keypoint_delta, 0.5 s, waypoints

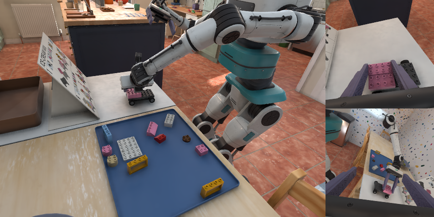R 9 199 1038, 16 31 -94, -87 -40 -29, 128. L -124 435 789, -25 64 73, 95 -1 33, 62. Camera 1233, 3 57 82, 100 -5 0

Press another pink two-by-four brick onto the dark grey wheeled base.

R499501500500499500500500499 L502521498494505493513506499
